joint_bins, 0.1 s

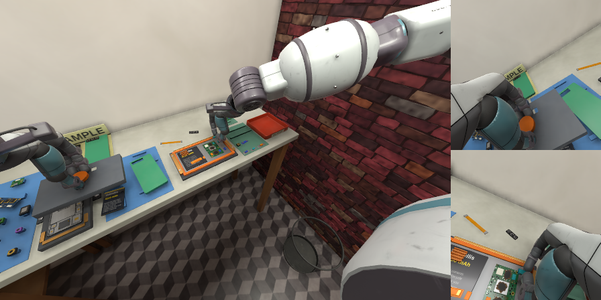R joints -15 116 41 131 56 -56 88, 660 -263 41, 0 11 -99, 99 -16 -2, 0, tips 24 45 133, 27 68 136, 9 55 84. L joints 123 57 -78 136 58 -88 77, 629 144 118, 2 -3 -100, -100 0 -2, 28, tips 21 -35 154, 34 -83 155, 9 -83 154. Torso joints 276. Base. Camera 248 -43 428, 60 -38 -70, -53 -85 0

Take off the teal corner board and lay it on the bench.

132 123 125 129 128 125 122 1 128 128 128 128 128 128 128 128 128 128 128 128 128 128 128 128 26 128 128 128 128 128 128 128 128 128 128 128 128 128
